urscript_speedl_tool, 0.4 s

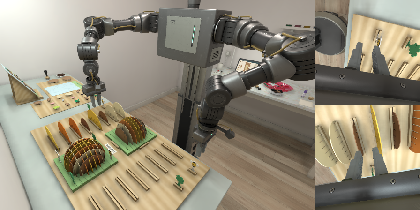R -319 469 790, 0 100 0, -69 -1 -73, 22. L 205 495 486, 0 100 0, -69 0 -72, 22. Base. Camera 613, 3 50 87, 100 -5 0

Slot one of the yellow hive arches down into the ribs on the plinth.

speedl(in_tool([-0.006, 0.059, 0.051, 0.02, 0.00, 0.00]), a=5) # right
rq_move(204) # right
speedl(in_tool([0.000, 0.000, 0.000, 0.00, 0.00, 0.00]), a=5) # left
rq_move(205) # left
set_base([0.000, 0.000, 0.000])
